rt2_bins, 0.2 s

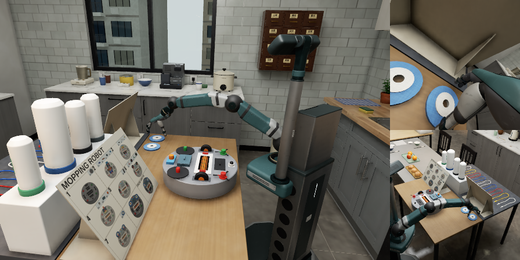R 665 453 901, 0 0 -100, 81 58 0, 96, tips 15 -12 123, 24 105 124, 7 106 125. Base. Camera -623 1101 1495, 75 -55 -37, -59 -81 2

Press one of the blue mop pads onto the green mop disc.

0 128 128 128 128 128 128 0 128 128 128 128 128 128 128 128 128 128 128 128
